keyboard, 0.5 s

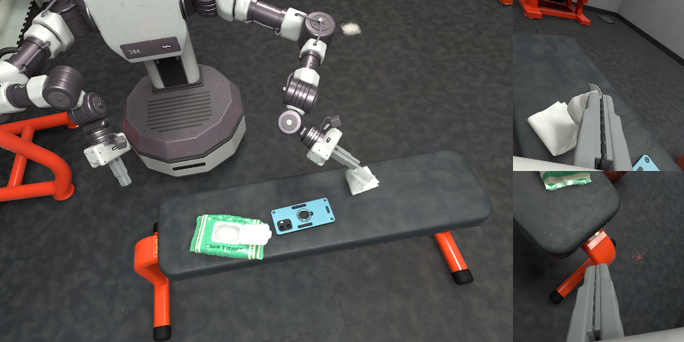R -409 791 459, 28 78 -57, -32 -48 -82, 0. L 230 797 499, 81 31 -49, -49 -9 -87, 2. Camera 1301, -6 85 53, 100 7 0

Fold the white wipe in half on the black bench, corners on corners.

L> a10 f3 s27 i13 e5 l8 x1
